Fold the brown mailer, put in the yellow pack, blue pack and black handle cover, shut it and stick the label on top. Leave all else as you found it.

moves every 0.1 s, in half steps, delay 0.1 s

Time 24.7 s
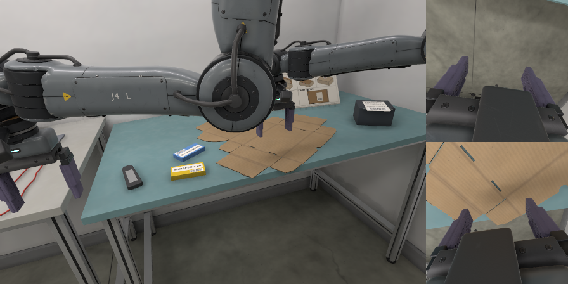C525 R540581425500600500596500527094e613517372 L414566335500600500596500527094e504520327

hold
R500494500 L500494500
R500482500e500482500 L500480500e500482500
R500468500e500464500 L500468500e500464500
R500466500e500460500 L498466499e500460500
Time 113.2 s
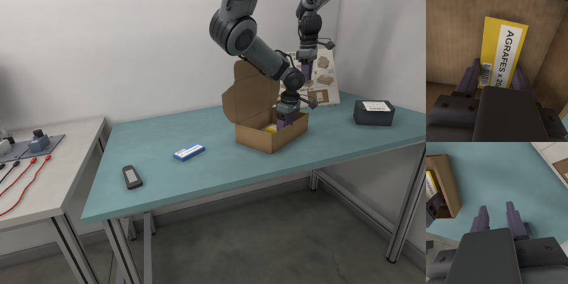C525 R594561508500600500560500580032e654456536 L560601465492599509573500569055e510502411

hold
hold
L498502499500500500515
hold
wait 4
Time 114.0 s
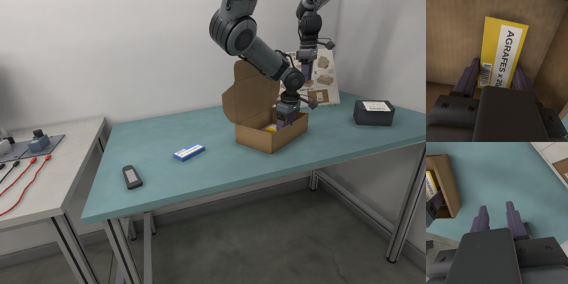C525 R594561508500600500560500580032e654456536 L560602465492599509573500569066e510502411

L502492501
L503454499
L501416498e487502482
L499402497
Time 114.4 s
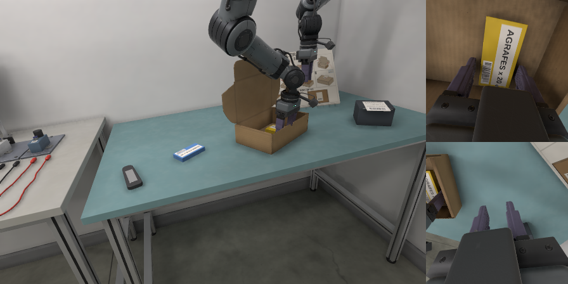C525 R594561508500600500560500580032e654456536 L560597465492599509573500569070e509503409

L494406495500502500508e526524457
L473432478499508502500e525532432
L446462455499516502500e505524418
L429484440499520502500e476512408
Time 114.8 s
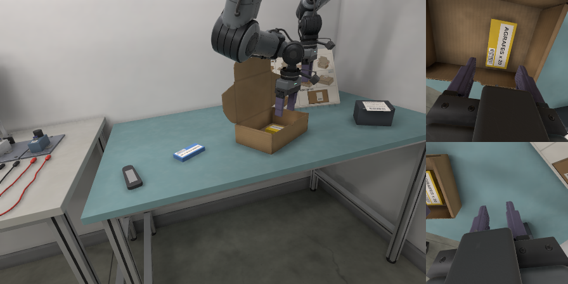C525 R594561509500600500560500580032e654456536 L558578463493599509575499566070e511507400

L421496434499524502500e449496410
L420500431499524502500
L419500433500524500500
L422500432500524500500
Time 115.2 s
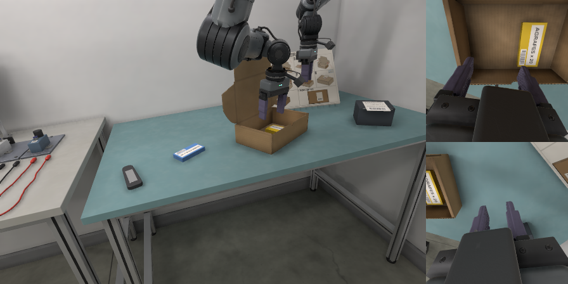C525 R594561508499600500560500580032e654456536 L541576449493599510585500553078e500506381

L422498432500524500500
L422498432500524500500
L421500434500526500500
L422500441500528500500e440428437
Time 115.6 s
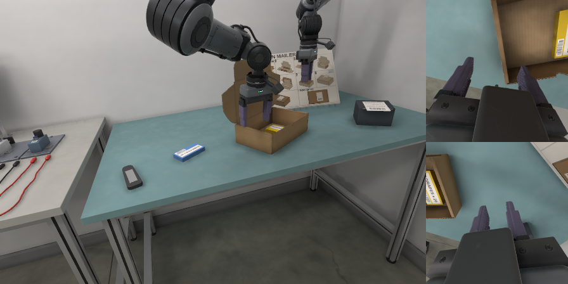C525 R594561508499600500560500580032e654456536 L524575434495599511593500536078e482494364

L422500450501530498500
L417500465500534500500
L417502479500538500500
L418504495500542500500
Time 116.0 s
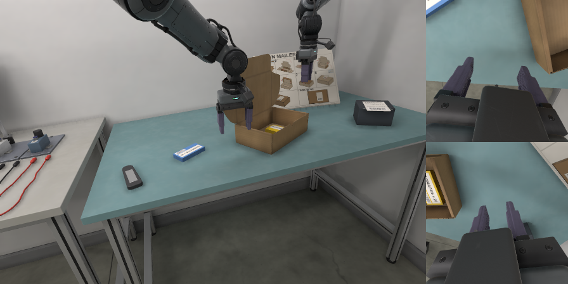C525 R594561508499600500560500580032e654456536 L506575423498599512599500513078e471479352

L413504508500546500500
L412504524500552500500
L411504536500556500500
L411506545500558500500
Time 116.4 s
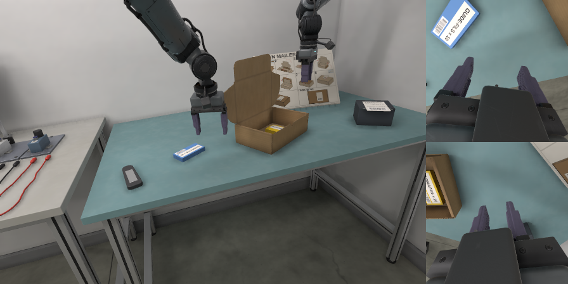C525 R594561508499600500560500580032e654456536 L487576425503599512597500478078e466472352

L413508546500558500500
L421516541500554500500
L433530536500544500500e490504564
L460560523499526502500
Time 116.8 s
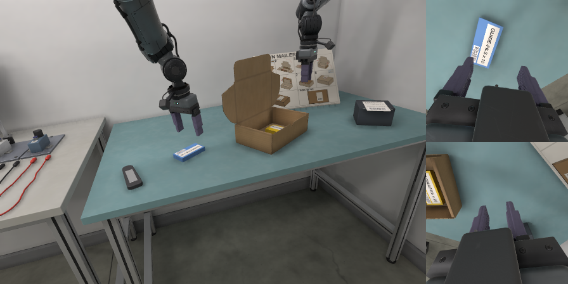C525 R594561508499600500560500580032e654456536 L468579434508599510579500439078e463472363

L484578510499512502500
L501556498
L501518498
hold
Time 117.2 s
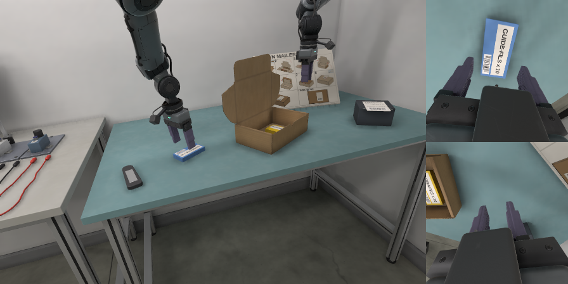C525 R594561508500600500560500580032e654456536 L463592437509599508570499429078e464477373

hold
hold
hold
L498536499
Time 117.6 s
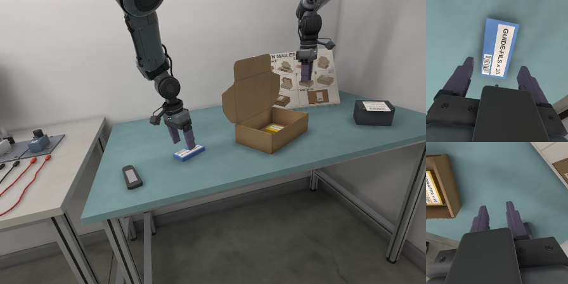C525 R594561508500600500560500580032e654456536 L462592437509599508570500429078e465477373

L500566500500498500500
L506554501
L500524500
L496508500
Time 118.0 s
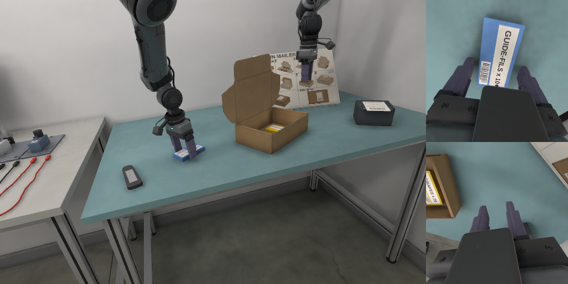C525 R594561508500600500560500580032e654456536 L463601437509599508571499429078e468482378

hold
hold
L501500498500500500495
hold
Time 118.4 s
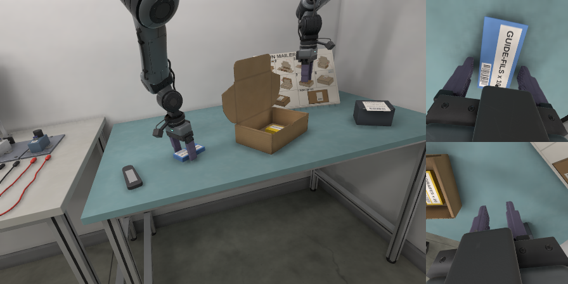C525 R594561508500600500560500580032e654456536 L462602437509599508571500429078e469482378

L500500500
hold
L500498500500500500495
L500498500
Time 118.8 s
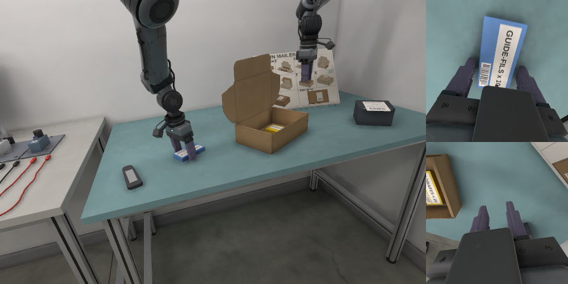C525 R594561508500600500560500580032e654456536 L462602437509599508571500429073e469482378

L500500500500500500495
hold
L500500500500500500495
L500500500
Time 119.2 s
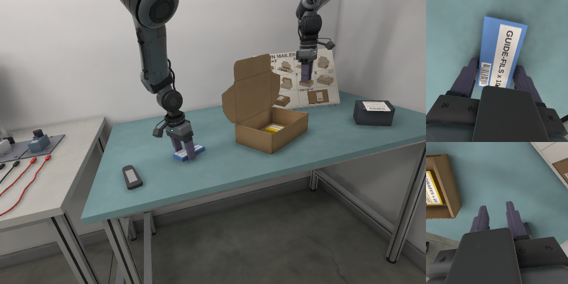C525 R594561508500600500560500580032e654456536 L462602437509599508571500429064e468482378

L500500500500500500495
hold
L500500500500500500495
hold
L500500500500500500495
hold
L500500500500500500504
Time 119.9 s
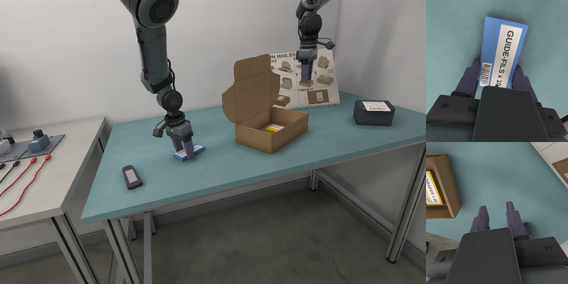C525 R594561508500600500560500580032e654456536 L462602437509599508571500429055e468482378

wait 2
L500454500
L503408499500498500500
L511402492500490500500
L530420484500480500500
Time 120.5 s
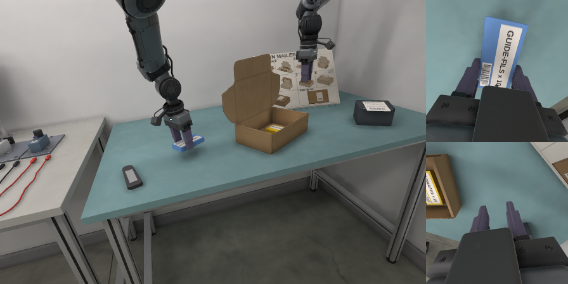C525 R594561508499600500560500580032e654456536 L463590437508599509572500431055e465478373

L559446471500464500500
L579468459501450498500e503486439
L590480453501442498500
L595484453500440500500
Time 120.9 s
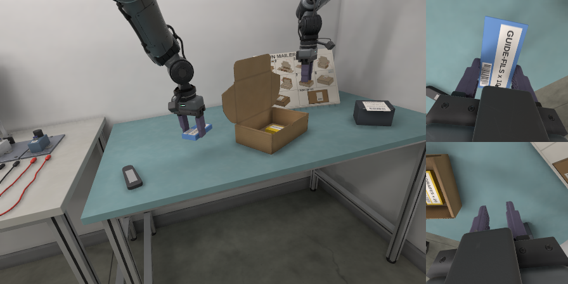C525 R594561508500600500560500580032e654456536 L477579430505599511590500456055e464472359

L595488462500440500500
L594490473501442498500
L590492489501446498500
L589494504500450500500
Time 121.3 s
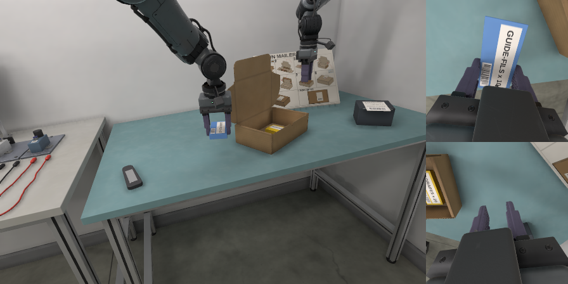C525 R594561508500600500560500580032e654456536 L497576422500599512600500500055e468474350

L590496522498454499500
L586498538500458500500
L585498553500462500500e549570564
L585500562500464500500e562574578
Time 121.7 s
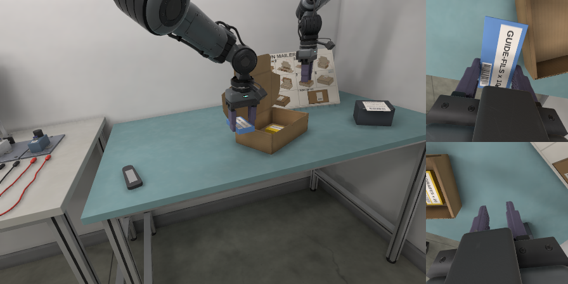C525 R594561508500600500560500580032e654456536 L517576428496599512594500533055e476486355

L583502570500464500500e579576579
L584502569500466500500e595572578
L583504568500466500500e605562572
L575510564500468500500e603548553
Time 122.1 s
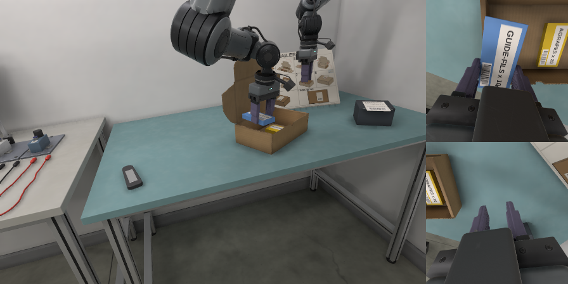C525 R594561508500600500560500580032e654456536 L535576443493599510582500557055e492502372

L555540543500478500500e539514544
L530574521500490500500e474486543
L505596507500496500500e454476544
L497598501e467480539
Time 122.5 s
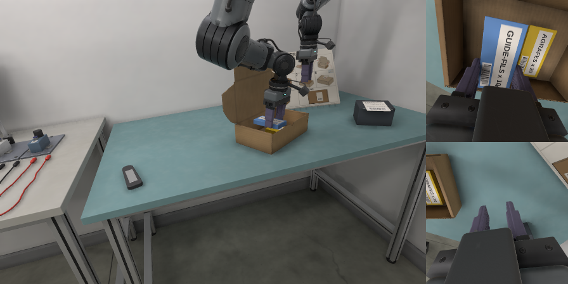C525 R594561508499600500560500580032e654456536 L546588451491599508573501568055e502507383

L494568499503500499500
L494532499
L495516497
L498514499
